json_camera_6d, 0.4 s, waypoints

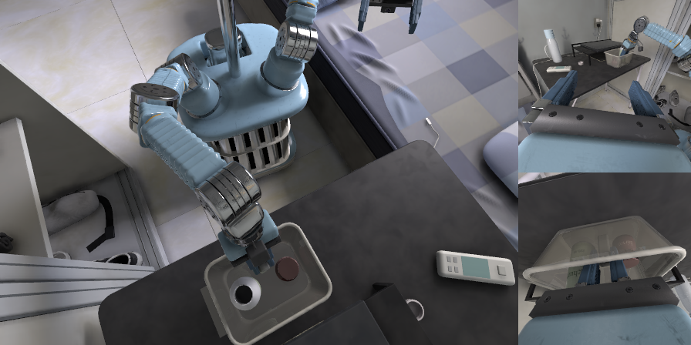R 4 178 560, 22 67 71, 88 -45 15, 22. L 277 -323 609, -26 93 -27, -94 -19 27, 94. Camera 654, -2 -35 -94
{"right": {"position": [0.004, 0.178, 0.560], "rotation": [-0.419, -0.597, 0.685, 0.882, -0.447, 0.150], "gripper": 0.022}, "left": {"position": [0.277, -0.323, 0.609], "rotation": [-0.197, -0.321, -0.926, -0.945, -0.190, 0.267], "gripper": 0.094}}

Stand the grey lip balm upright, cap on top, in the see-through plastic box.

{"right": {"position": [0.004, 0.179, 0.561], "rotation": [-0.420, -0.599, 0.682, 0.882, -0.447, 0.151], "gripper": 0.029}, "left": {"position": [0.277, -0.323, 0.608], "rotation": [-0.198, -0.321, -0.926, -0.945, -0.190, 0.268], "gripper": 0.094}}
